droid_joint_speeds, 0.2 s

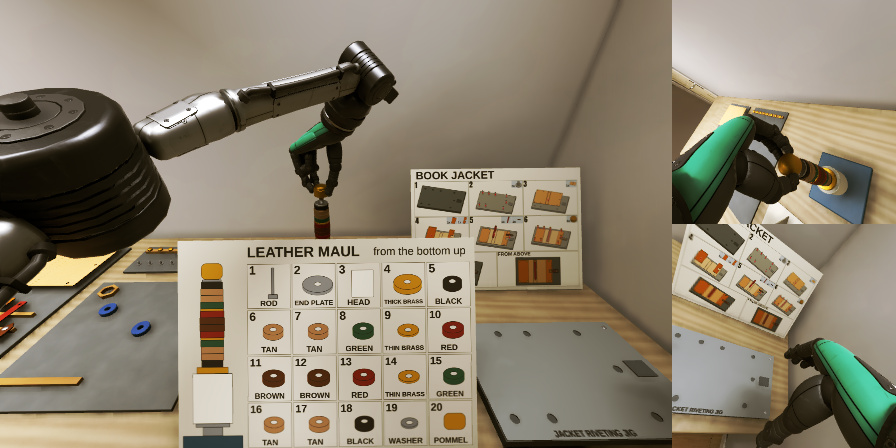R joints 88 110 -54 128 -92 78 -144, 379 -425 251, 0 0 -100, 97 -26 0, 96, tips 15 -12 123, 21 106 124, 4 106 125, -13 107 122, -28 104 102. L joints 119 3 -96 49 71 -104 93, 642 72 274, 0 1 -100, -58 -81 -1, 22, tips 16 -28 124, 24 -65 125, 6 -65 125, -10 -43 56, -22 -41 51. Torso joints 228. Base. Camera 159 6 464, 87 6 -49, 7 -100 -1

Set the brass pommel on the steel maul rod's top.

[0.00, 0.00, 0.00, 0.00, 0.00, 0.00, 0.00, 0.00, 0.000, 0.000, 0.000, 0.000, 0.000, 0.000, 0.000, 0.000, 0.000, 0.000, 0.000, 0.000, 0.000, 0.000, 0.000, -0.03, 0.01, 0.00, 0.02, -0.01, 0.02, 0.02, 0.92, 0.000, 0.000, 0.000, 0.000, 0.000, 0.000, 0.000, 0.000, 0.000, 0.000, 0.000, 0.000, 0.000, 0.000, 0.000, 0.000, 0.000, 0.000, 0.00]
